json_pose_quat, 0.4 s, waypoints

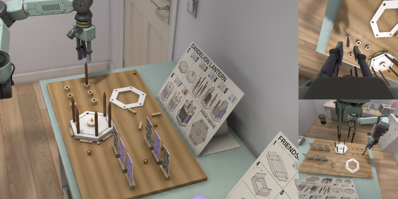R 642 67 182, 0 0 -100, 17 -98 0, 30. Base. Camera -122 -1272 1054, 53 62 -58, 78 -62 5
{"arm": {"position": [0.642, 0.067, 0.182], "rotation": [0.001, 0.996, 0.087, 0.001], "gripper": 0.030}, "base": [0.000, 0.000, 0.000]}

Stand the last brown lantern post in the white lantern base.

{"arm": {"position": [0.642, 0.066, 0.133], "gripper": 0.023}}
